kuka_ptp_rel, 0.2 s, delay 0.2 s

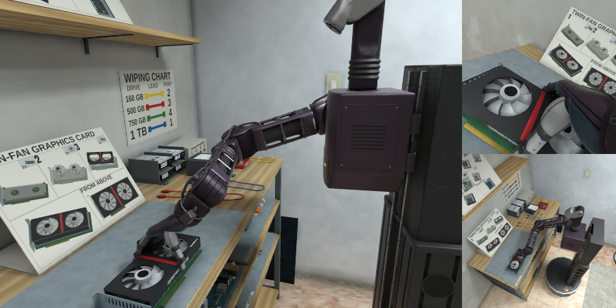R joints 75 -11 -98 81 34 -78 111, 476 232 38, 7 26 -96, 100 -8 5, 81, tips 16 -19 99, 19 94 101, 4 92 104, -10 93 100, -22 93 82. Torso joints 654. Base. Camera 176 749 442, 23 -93 -27, -97 -23 -3

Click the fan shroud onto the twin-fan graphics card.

PTP_REL {A1 1.20, A2 0.22, A3 1.25, A4 1.31, A5 0.99, A6 -1.44, A7 -0.45}
